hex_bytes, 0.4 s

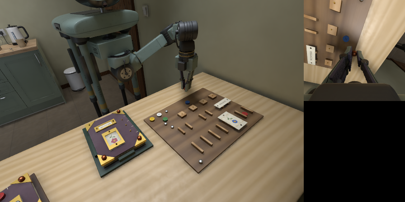R 125 383 637, 1 100 0, -79 0 62, 13. Base. Camera 1324, -6 58 81, 100 10 0

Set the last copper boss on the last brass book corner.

D5FAE87F5800800800FFF800800800
